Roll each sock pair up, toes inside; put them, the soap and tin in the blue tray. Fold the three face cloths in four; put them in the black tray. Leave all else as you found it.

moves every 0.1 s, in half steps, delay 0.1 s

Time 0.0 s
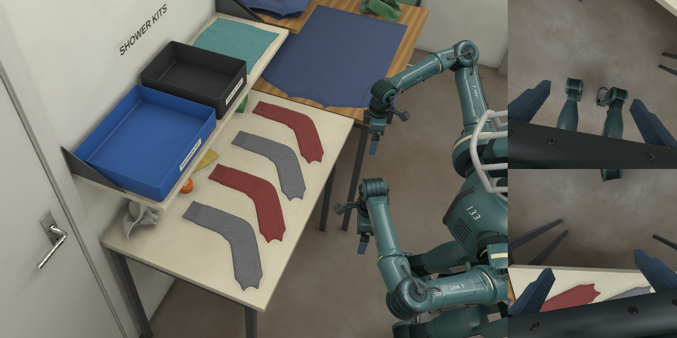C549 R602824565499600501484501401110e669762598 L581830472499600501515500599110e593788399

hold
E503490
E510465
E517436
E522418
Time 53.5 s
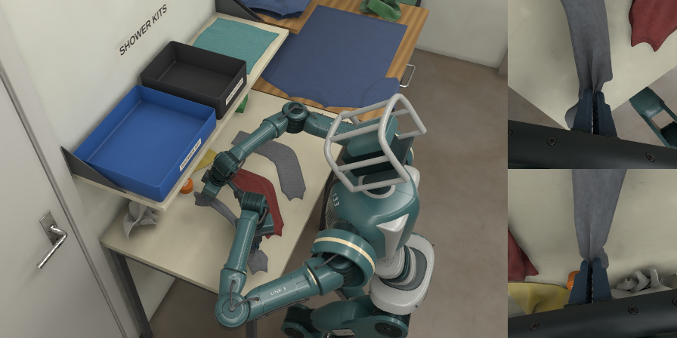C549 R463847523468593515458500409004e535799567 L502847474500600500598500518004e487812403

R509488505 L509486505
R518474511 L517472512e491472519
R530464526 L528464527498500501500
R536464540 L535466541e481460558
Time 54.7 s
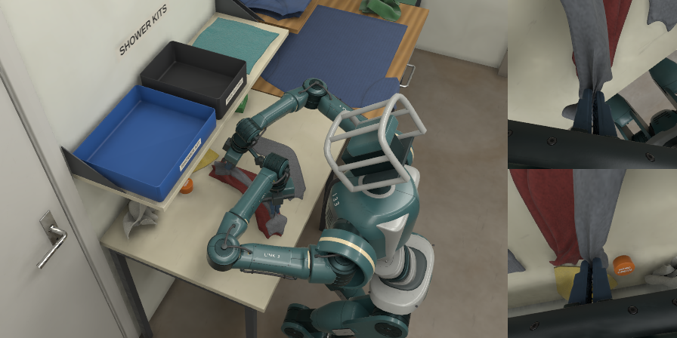C549 R480839552467593515458500409004e552796592 L519839504500600499598500518004e482797438

R534502573 L533502571
R534500573 L533502571
R531500572 L533500571
R531500572 L534500573
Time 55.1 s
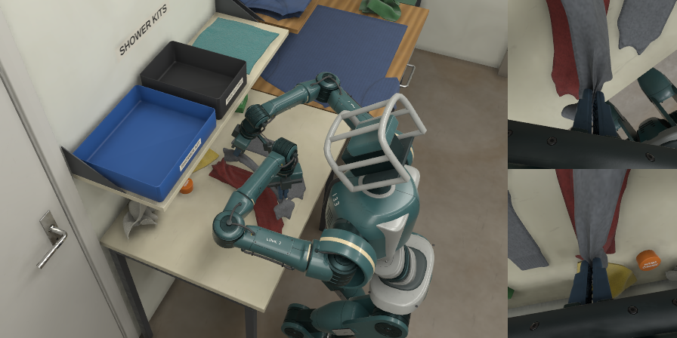C549 R487839568467593515458500409004e564797602 L526839519500600499598500518004e485796455

R533500571 L534500573
R533500571 L533500571
R531500572 L531500572
R531500572 L531500572
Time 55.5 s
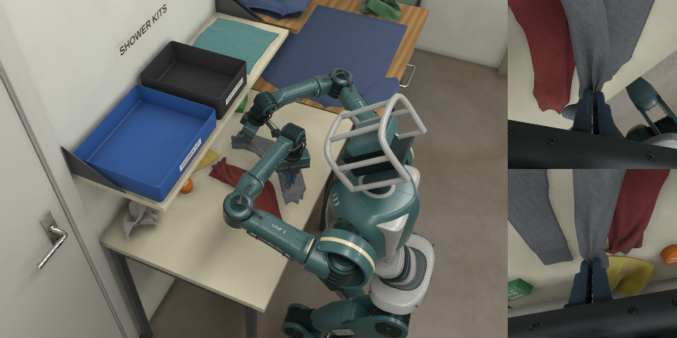C549 R494839583468593515458500409004e576799609 L533839534500600499598500518004e491795471

R531500572 L533500571
R531500572 L533502571
R531502572 L533502571
R528506571 L531506572
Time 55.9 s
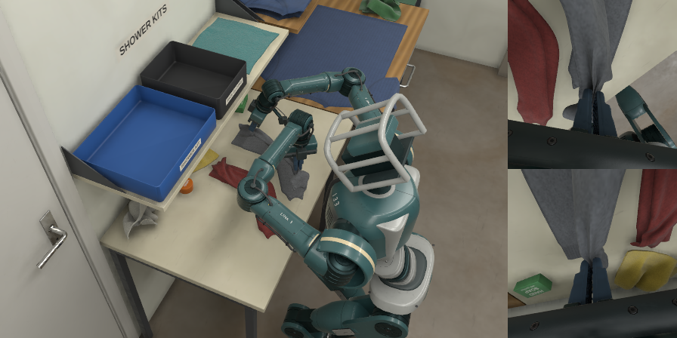C549 R501839598468594515458500409004e588801613 L539840549501600499598500518004e501794484

R520522566 L521522565
R507540554499502498500 L507540554e542476529
R490554531497502495500 L488554530e518480511
R477560507496500491500 L473560508
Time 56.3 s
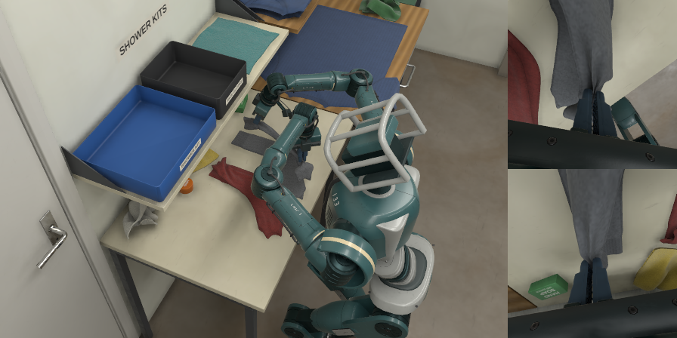C549 R504846611469594514458500409004e595804614 L543845562500600499598500518004e512793494

R465564487495500489500 L465566487
R466564478494500487500 L466562478
R474552481495500489500 L473552480
R482538486497500493500 L482538486
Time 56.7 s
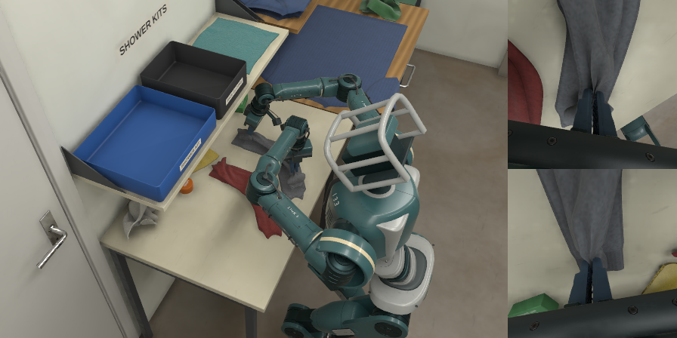C549 R498859608478597510458500409004e586807613 L536859560501600500598500518004e508797492

R490520493 L490520493
hold
hold
L502500499
hold
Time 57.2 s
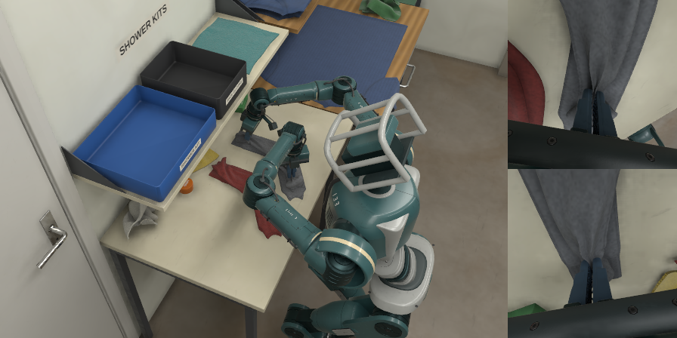C549 R496863607480597509458500409004e582809611 L535862558500600499598500518004e506800490

L500500500
R500498500
hold
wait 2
R496510500 L496510497501500502500
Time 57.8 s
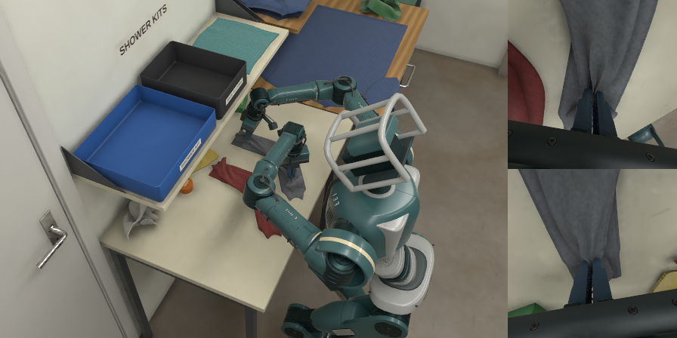C549 R496862607480597509458500409004e582809611 L535862558500600499598500518004e506800490

R491518500500498500500 L495516494
R492516502 L495512494
hold
hold
